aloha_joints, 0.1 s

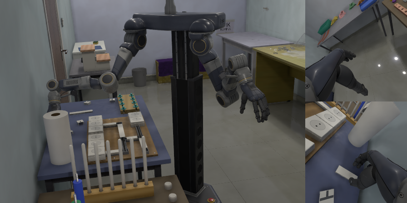R joints 8 52 63 54 -8 -91 -97, 551 -390 64, 0 1 -100, 75 67 0, 37, tips 15 21 124, 24 73 126, 6 73 125, -10 40 66, -22 39 59. L joints 105 27 -49 120 16 -99 16, 268 537 216, 0 0 -100, -50 -87 0, 96, tips 15 12 123, 21 -106 124, 4 -106 125, -13 -107 122, -28 -104 102. Torso joints 652. Base. Camera 1607 1015 772, -76 -56 -33, -58 81 -6
[1.840, 0.478, -0.856, 2.088, 0.279, -1.729, 0.272, 1.00, 0.015, 0.012, 0.123, 0.021, -0.106, 0.124, 0.004, -0.106, 0.125, -0.013, -0.107, 0.122, -0.028, -0.104, 0.102, 0.142, 0.907, 1.103, 0.941, -0.137, -1.580, -1.701, 0.39, 0.015, 0.021, 0.124, 0.024, 0.073, 0.126, 0.006, 0.073, 0.125, -0.010, 0.040, 0.066, -0.022, 0.039, 0.059, 0.652, 0.000, 0.000, 0.000]

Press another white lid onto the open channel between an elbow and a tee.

[1.840, 0.478, -0.856, 2.088, 0.278, -1.728, 0.273, 1.00, 0.015, 0.012, 0.123, 0.021, -0.106, 0.124, 0.004, -0.106, 0.125, -0.013, -0.107, 0.122, -0.028, -0.104, 0.102, 0.140, 0.901, 1.106, 0.938, -0.131, -1.567, -1.703, 0.38, 0.015, 0.021, 0.124, 0.024, 0.073, 0.126, 0.006, 0.073, 0.125, -0.010, 0.040, 0.065, -0.021, 0.039, 0.059, 0.652, 0.000, 0.000, 0.000]
